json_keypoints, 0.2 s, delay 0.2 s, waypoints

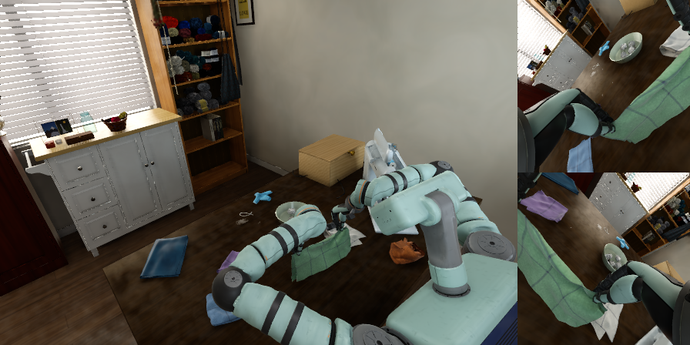R 539 -106 157, -8 0 -100, 100 5 -8, 0, tips 13 35 106, 19 44 106, 3 43 106. L 542 93 159, -7 0 -100, -100 5 7, 0, tips 12 -31 106, 16 -42 105, 3 -41 106. Base. Camera -24 540 845, 76 -44 -47, -54 -84 -8
{"right": {"points": [548.0, -105.8, 276.6, 528.9, -106.8, 157.7, 548.8, -105.8, 156.2], "thumb": [12.5, 34.9, 105.7], "index": [18.9, 44.2, 105.9], "middle": [3.3, 42.7, 105.5]}, "left": {"points": [550.1, 92.3, 278.8, 531.8, 93.3, 159.8, 551.7, 92.2, 158.4], "thumb": [11.7, -31.3, 105.5], "index": [16.1, -42.0, 105.3], "middle": [3.5, -40.8, 105.9]}, "base": [0.0, 0.0, 0.000]}

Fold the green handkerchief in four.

{"right": {"points": [547.3, -105.9, 276.6, 529.4, -107.3, 157.5, 549.3, -106.2, 156.2], "thumb": [13.5, 49.6, 99.7], "index": [17.1, 34.3, 101.9], "middle": [3.8, 37.7, 103.0]}, "left": {"points": [549.3, 92.5, 279.0, 531.5, 93.1, 159.9, 551.4, 92.1, 158.6], "thumb": [13.5, -47.6, 99.9], "index": [16.3, -31.9, 101.4], "middle": [3.8, -36.2, 103.6]}, "base": [0.2, 0.1, 0.000]}
